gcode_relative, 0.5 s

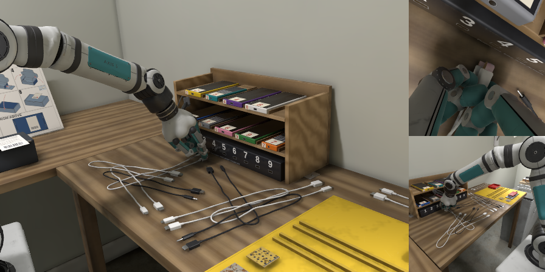R 649 157 24, 49 -5 -87, -26 -96 -9, 13, tips 0 -12 144, -21 7 91, 9 14 151, 15 1 115, 10 -9 117. Base. Camera 159 -779 459, 45 82 -34, 86 -50 -7

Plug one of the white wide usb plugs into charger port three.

G91 G1 X5.2 Y25.2 Z-3.7 A-7.3 B-2.6 C-3.3 S0.0
